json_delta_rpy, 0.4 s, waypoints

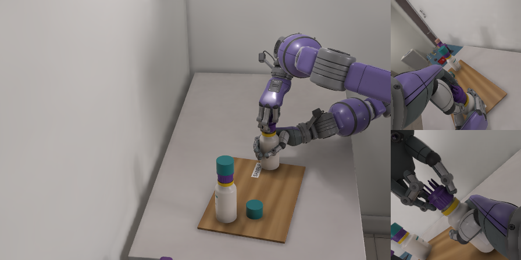R 570 51 81, 34 91 -24, 94 -35 0, 15, tips 15 29 123, 21 65 124, 5 52 124, -12 60 120. L 559 18 163, 0 0 -100, -19 -98 0, 38, tips 15 -20 125, 24 -73 125, 6 -73 125, -10 -40 66. Base. Camera 283 1551 1063, 27 -82 -51, -96 -29 -4

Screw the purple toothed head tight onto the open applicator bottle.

{"right": {"position": {"x": -3.0, "y": 0.8, "z": -0.2}, "rotation": {"roll": 0.0, "pitch": -0.1, "yaw": 5.7}, "grip": 0.00, "thumb": {"thumb_x": 2.1, "thumb_y": 16.0, "thumb_z": -4.0}, "index": {"index_x": -1.0, "index_y": -5.0, "index_z": -1.0}, "middle": {"middle_x": 0.0, "middle_y": -3.1, "middle_z": -1.1}, "ring": {"ring_x": 0.1, "ring_y": -2.3, "ring_z": -0.8}}, "left": {"position": {"x": 0.5, "y": 0.9, "z": 0.4}, "rotation": {"roll": 0.1, "pitch": 0.0, "yaw": -29.1}, "grip": 0.20, "thumb": {"thumb_x": 0.6, "thumb_y": -16.1, "thumb_z": -3.8}, "index": {"index_x": -1.1, "index_y": 8.3, "index_z": -1.9}, "middle": {"middle_x": 0.0, "middle_y": 7.4, "middle_z": -1.8}, "ring": {"ring_x": 0.0, "ring_y": 0.0, "ring_z": -2.5}}, "base": {"forward": 0.0, "left": 0.1, "turn_left": 0.0}}
